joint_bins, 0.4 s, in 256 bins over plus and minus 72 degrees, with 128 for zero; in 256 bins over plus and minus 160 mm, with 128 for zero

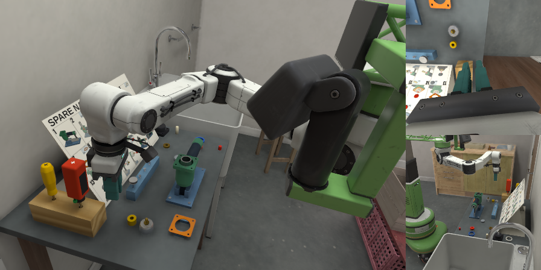R joints 39 90 -86 119 92 -94 64, 801 101 205, 0 0 -100, -26 96 0, 14. Torso joints 403. Base. Camera 523 485 657, 18 -83 -52, -95 -28 11

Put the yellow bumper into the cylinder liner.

135 121 120 129 118 132 122 109 128 128 128 128
